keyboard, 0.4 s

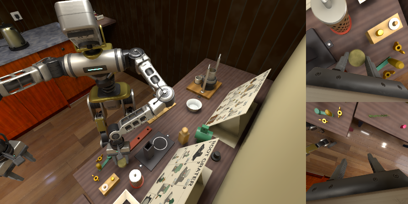R -520 600 234, 0 100 0, -10 0 -99, 63. L -194 802 344, 2 97 -25, -99 -1 -11, 48. Base. Camera 846, -3 72 70, 100 4 0

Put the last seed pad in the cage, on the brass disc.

L> d32 r64 w32 i2 q12 j3 x4
